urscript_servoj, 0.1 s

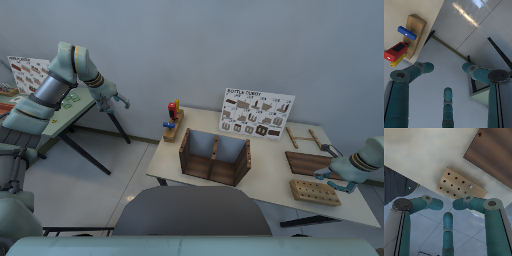R joints 84 96 -104 108 -120 83 -91, 293 -555 182, 0 0 -100, -18 -98 0, 20, tips 0 -18 132, 15 9 133, -15 9 133. L joints 69 49 -45 97 -163 133 130, 570 341 351, 31 1 -95, -76 60 -24, 60, tips 0 38 147, 33 -19 147, -33 -19 147. Torso joints 436. Base. Head 0 49. Camera 103 -1 729, 66 0 -75, 0 -100 0
servoj([1.4601, 1.6825, -1.8141, 1.8864, -2.0891, 1.4533, -1.5917]) # right
rq_move(220) # right
set_thumb([0.000, -0.018, 0.132]) # right
set_index([0.015, 0.009, 0.133]) # right
set_middle([-0.015, 0.009, 0.133]) # right
servoj([1.1977, 0.8494, -0.7884, 1.7017, -2.8456, 2.3242, 2.2620]) # left
rq_move(148) # left
set_thumb([0.000, 0.038, 0.147]) # left
set_index([0.033, -0.019, 0.147]) # left
set_middle([-0.033, -0.019, 0.147]) # left
set_torso([0.436])
set_base([0.000, 0.000, 0.0000])
set_head([0.0014, 0.8515])

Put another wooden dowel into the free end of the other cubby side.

servoj([1.4136, 1.6639, -1.8763, 1.7471, -2.0114, 1.3048, -1.6623]) # right
